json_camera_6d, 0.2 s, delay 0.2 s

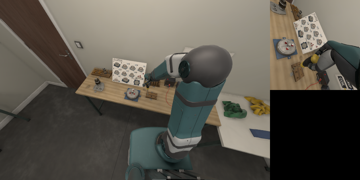R 114 -60 802, 15 54 83, -31 -77 56, 15, tips 15 26 124, 15 67 126, 6 45 63. Base. Head 1 54. Camera 925, 0 -59 -81
{"arm": {"position": [0.114, -0.060, 0.802], "rotation": [-0.938, 0.341, -0.055, -0.312, -0.768, 0.559], "gripper": 0.015, "thumb": [0.015, 0.026, 0.124], "index": [0.015, 0.067, 0.126], "middle": [0.006, 0.045, 0.063]}, "base": [0.000, 0.000, 0.000], "head": [0.017, 0.943]}

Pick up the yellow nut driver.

{"arm": {"position": [0.025, -0.091, 0.828], "rotation": [-0.907, 0.394, -0.147, -0.408, -0.741, 0.533], "gripper": 0.000, "thumb": [0.016, 0.042, 0.120], "index": [0.017, 0.052, 0.121], "middle": [0.006, 0.045, 0.063]}, "base": [0.000, 0.000, 0.000], "head": [0.015, 0.941]}
